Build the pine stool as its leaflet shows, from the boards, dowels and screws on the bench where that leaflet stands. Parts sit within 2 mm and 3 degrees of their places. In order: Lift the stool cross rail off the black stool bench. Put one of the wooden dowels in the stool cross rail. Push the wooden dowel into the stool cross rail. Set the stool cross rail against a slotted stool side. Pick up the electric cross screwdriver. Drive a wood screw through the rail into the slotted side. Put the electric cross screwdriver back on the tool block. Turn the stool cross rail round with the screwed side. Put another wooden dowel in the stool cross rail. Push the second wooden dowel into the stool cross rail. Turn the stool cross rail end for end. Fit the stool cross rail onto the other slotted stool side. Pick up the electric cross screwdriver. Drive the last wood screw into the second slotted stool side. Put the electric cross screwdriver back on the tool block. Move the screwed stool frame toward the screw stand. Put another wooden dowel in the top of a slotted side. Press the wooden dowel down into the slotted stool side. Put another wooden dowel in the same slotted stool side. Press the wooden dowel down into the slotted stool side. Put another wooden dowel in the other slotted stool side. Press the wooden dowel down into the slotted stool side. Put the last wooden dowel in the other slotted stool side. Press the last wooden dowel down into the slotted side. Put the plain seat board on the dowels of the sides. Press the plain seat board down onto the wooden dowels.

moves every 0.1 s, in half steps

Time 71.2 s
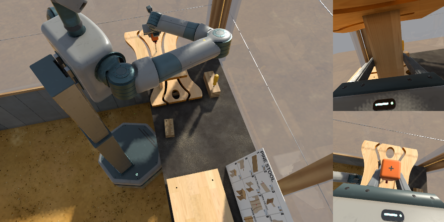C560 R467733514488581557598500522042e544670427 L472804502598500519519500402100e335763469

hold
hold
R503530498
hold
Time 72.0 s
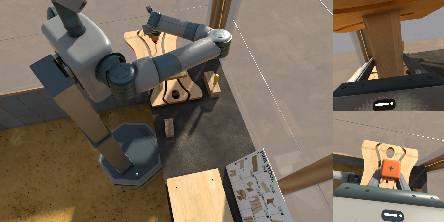C560 R467734514487581557597500523042e544670427 L472804502598500518518500402100e335763469

R503530498
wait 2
R503526498
R502518499
R503506498497504499500
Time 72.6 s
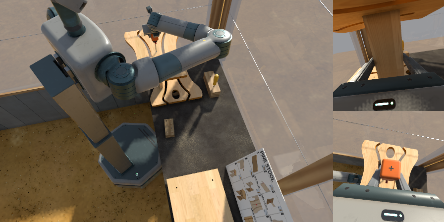C560 R467734514487581557597500522042e544670427 L472804502598500518518501402100e335763470

R505492497500504500500
R521476497500510500500
R541464495502514499500
R572462494501524497500
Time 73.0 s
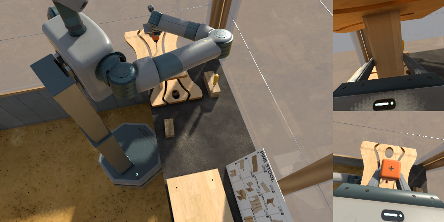C560 R469733514488581557598501519042e545669425 L473804502598501519519500402100e334763469

R599470492502532499500e524480452
R621486491500542500500e528490443
R639500490500548500500e527500439
R644512490500550500500e526510440
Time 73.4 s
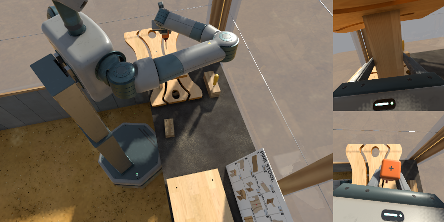C560 R488729513502581558600500498042e549667417 L472804502598500519519501402100e335762468

R644522490500550500500e521518444
R644532490500550500500e516520452
R641538489500550500500 L499502498
R638546489499552498500
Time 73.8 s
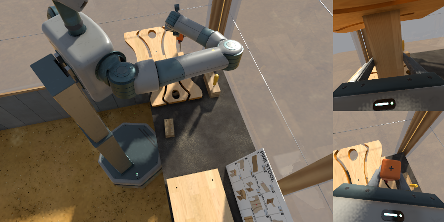C560 R511734512517581556595501470042e552670409 L472804502598500520520501402100e335762468

R636554488499552498500
R631564488500552500500
R628570487502550499500e498544488
R619578488502550499500
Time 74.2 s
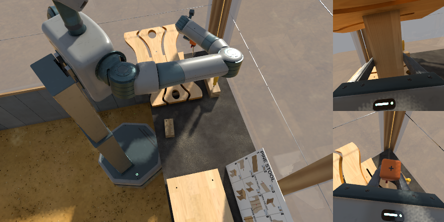C560 R533744511532582548583500444042e552677405 L472804502598500520520501402100e335762468

R612584487501550497500
R603594488500550500500
R596600487500550500500e478564522
R587608488500550500500e473568529
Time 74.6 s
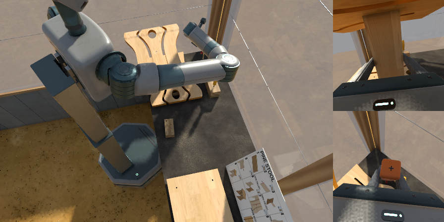C560 R549756509543582539567500426042e550686406 L472804502598500520520501402100e335762467

R578614488501550497500e466570538
R565620489501550497500e458576544
R556622489502550499500e452578550
R542618490500546500500e449574552
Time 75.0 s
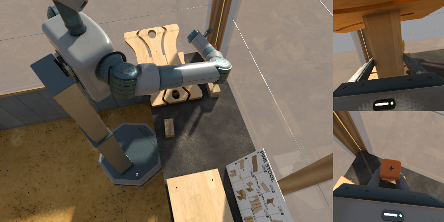C560 R563778507553582523540500409042e544697412 L472804502598500520520501402100e335762467

R532606491500542500500e447568548
R521582493500532500500e455552542
R511556496502522499500e465538531
R503530498502512499500e479520519
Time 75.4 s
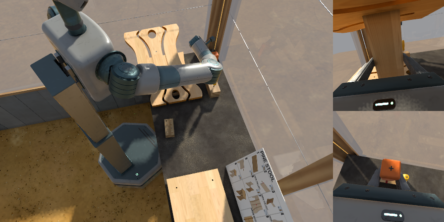C560 R568793506556582512521500402042e537706419 L472804502598500520520501402100e335762467

hold
R499502498
hold
hold
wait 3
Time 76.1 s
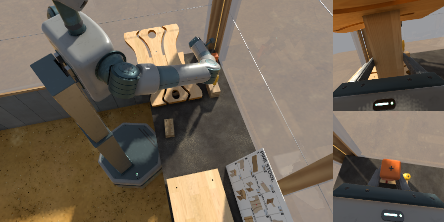C560 R568795506557582511519500402042e536708420 L472804502598500520520501402100e335762467

R498496501
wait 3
R499496498
hold
hold
R501502497
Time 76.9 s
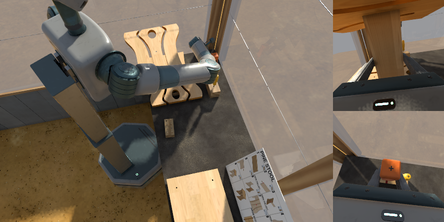C560 R568795506557582511519500402042e536708420 L472804502598500520520501402100e335762467

R502510499500502500500
R502524499
R500534500
R499550498
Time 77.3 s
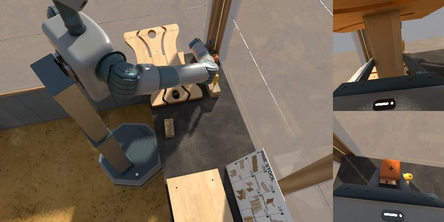C560 R569798506557582511518500402042e534710421 L472804502598500520520501402100e335762467

R499564498
R499574498
R499574498e463536523
R498558497
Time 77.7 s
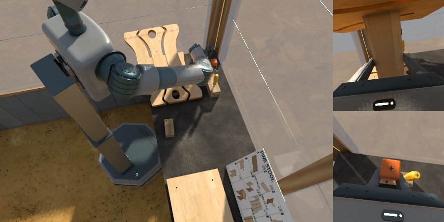C560 R569811507557582510518500402042e529716424 L472804502598500520520501402100e335762467

R498538497500500500524
R498518497
hold
hold
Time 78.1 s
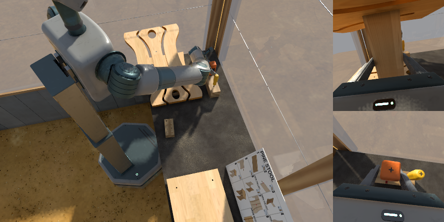C560 R569815506557582510518500402066e526718425 L472804502598500520520501402100e335762467

hold
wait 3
R496490498
R492478498
R484456495
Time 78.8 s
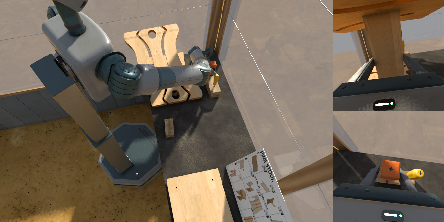C560 R568814506557582510518500402066e527718425 L472804502598500520520501402100e335762467

R475434493
R470414492e540460477
R465402490e542454476
R469394485500498500500e545448474
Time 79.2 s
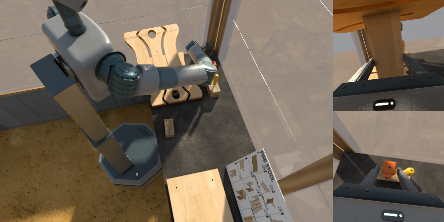C560 R563800505557582511518500402066e533712421 L472804502598500520520501402100e335762467

R475390480498494501500e548444466
R494388469498490501500e554438453 L500496500
R510388457497484502500e559432441 L500490500
R526388444495478503500e562428423 L499478498504500500500
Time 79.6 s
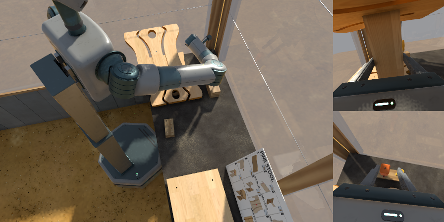C560 R562785501556582513523500403066e541703414 L472804502598500520520501402100e335762467

R534388435494474501500e562424410 L499464498502500499500
R537390424496472500500e558424399 L503448489495500496500
R536394418496472498500e551424391 L509434479484500488500
R533402408495472496500 L517432465471500484500
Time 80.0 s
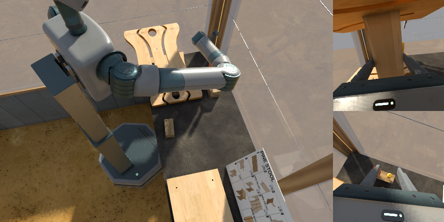C560 R568768491554582519537497407066e551691398 L473799501598502520520496402100e332762467

R530410403496472493500 L527434457459500484500
R525422394495472491500 L539436460450500485500
R517432387496472489500 L548438466446500482500
R506450380495472487500e507456365 L552440482446500482500
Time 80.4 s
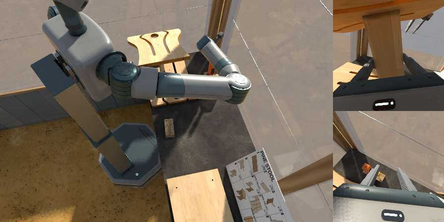C560 R572754475554580526551493414066e556681377 L478790495598502521520464409100e333762464

R492464376495474487500 L554440495446502482500
R479486374492474486500 L555440508447502484500
R467504376489474488500 L553440516447500484500
R455524380486474487500 L548440519447500484500
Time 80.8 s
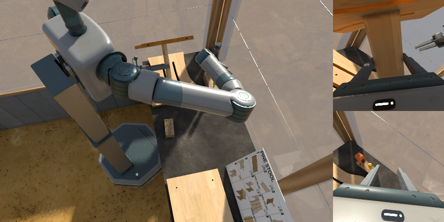C560 R570751452555577532564485425066e555677354 L489781495598502520515427434100e339764466

R448538387486476487500 L543440519449500483500
R440556394484476488500e475514420 L534440520452500484500
R434570404483476491500e476520433 L524440518452500484500
R430582413482474492500e477528451 L513440518452498484500
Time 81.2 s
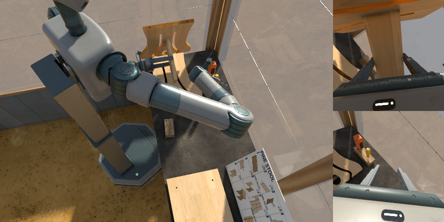C560 R561761436556576533573474436066e550679340 L495773498598501519508406466100e345766468

R424592423482474492460e480538468 L504442516450498485500
R421598430483476494460e483542482 L498442513450498485500
R414600438482476496460 L495442512450500485500
R407600445480476502490 L494442510452500484500
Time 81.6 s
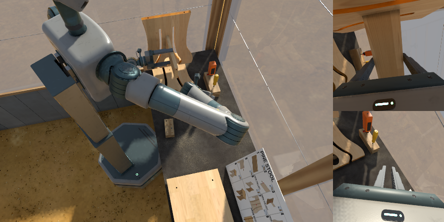C560 R549777425554578532580466450019e547685335 L495765501598501520500400504100e347766463

R401596450478474506500 L495444512452500484500
R393594457475474512500e498544524 L495446512452500484500
R389590462473474517500e500542537 L495452512450500485500
R385590471473474522500e503542546 L494464510449498483500
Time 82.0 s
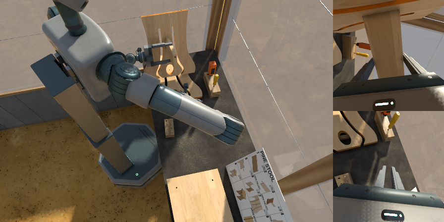C560 R532792418544585528588466467019e546693338 L495759503598501519493408539100e350766457

R383588476473474525500e504544555 L493478513447498484500
R381590485472474527500e503546567 L495494512447498484500
R381588493473472529500e503546579 L493512513445500485500
R380588503472472532500e504546592 L493528513445500485500
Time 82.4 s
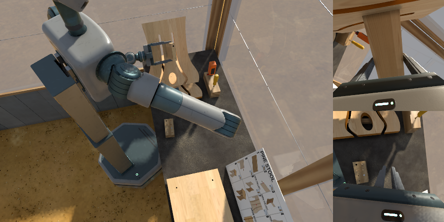C560 R514807416527594520596476485019e547701348 L495759505598499520485429569100e353766452

R383584509470472533500 L495542512445500485500
R398572514473476529500 L494550510453502490500e472500580
R417558515477480524500 L496550509458502491500e461494623
R429548513481484522500 L496554509466502492500e453482690
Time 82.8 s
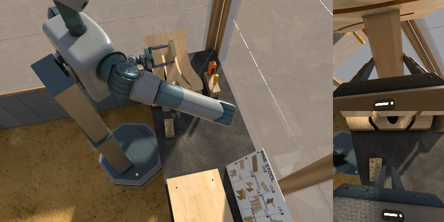C560 R498819418510599509600490501019e546708363 L495767506597497522479455587100e349766462

R440542511483486519500 L495568507462504494500e468466727
R450540512486488515500 L491588512456506495500e491458716
R462534510490492510500 L488602516453506494500e515462669
R475526505 L488600516457504492500e530470626
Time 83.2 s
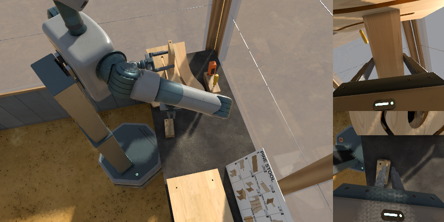C560 R491825420502600502600498507019e545712374 L494779507597498522478478595100e346761494

R487516501498498504500 L492582514464504493500e535480582
L493562508472504495500e528488546
L496536505482502496500
hold
